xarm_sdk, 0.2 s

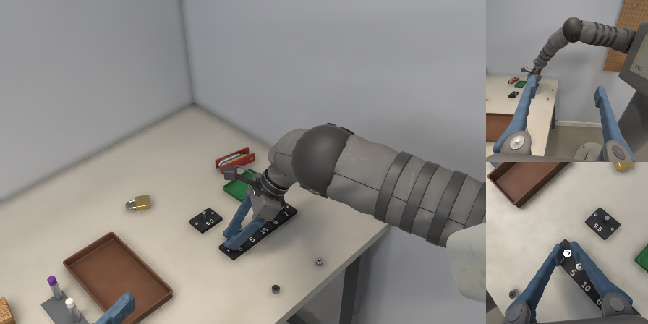R 683 -209 28, 33 44 -84, 80 -60 0, 15. L 420 143 319, -3 -100 -7, -100 3 -8, 124. Camera 63 299 902, 58 -52 -63, -70 -72 -5
right.set_servo_cartesian([682.8, -209.1, 28.3, -179.9, -33.0, 52.9])
right.set_gripper_position(105)
left.set_servo_cartesian([419.6, 143.1, 319.3, -129.7, -83.8, -142.1])
left.set_gripper_position(850)

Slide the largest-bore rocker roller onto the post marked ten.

right.set_servo_cartesian([682.7, -209.1, 36.3, -180.0, -33.0, 52.9])
right.set_gripper_position(2)
left.set_servo_cartesian([419.7, 143.1, 319.3, -129.5, -83.8, -142.2])
